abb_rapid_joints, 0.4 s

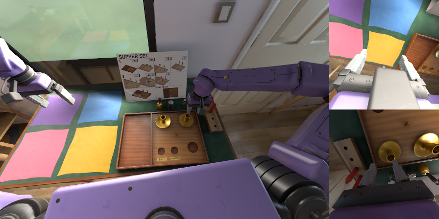R joints 132 54 45 127 80 82 -137, 400 -204 132, 0 0 -100, 8 100 0, 45. L joints 85 77 116 108 39 145 154, 441 388 265, 0 0 -100, 0 -100 0, 94. Torso joints 708. Base. Head -8 58. Camera 118 -9 630, 53 -7 -85, -14 -99 0
T_ROB_R: MoveAbsJ [131.8,54.0,44.9,127.5,80.2,81.6,-137.3], vmax, fine, tool0;
T_ROB_R: g_MoveTo 45.1;
T_ROB_L: MoveAbsJ [85.4,77.5,116.4,107.8,38.6,144.6,153.8], vmax, fine, tool0;
T_ROB_L: g_MoveTo 94.0;
Set_torso [708.4];
Set_base [0.0,0.0,0.0];
Set_head [-7.9,58.0];

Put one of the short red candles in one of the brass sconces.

T_ROB_R: MoveAbsJ [143.7,67.0,35.1,123.4,76.0,92.2,-154.9], vmax, fine, tool0;
T_ROB_L: MoveAbsJ [85.4,77.4,116.4,107.7,38.6,144.6,153.8], vmax, fine, tool0;
Set_base [0.2,0.0,0.0];
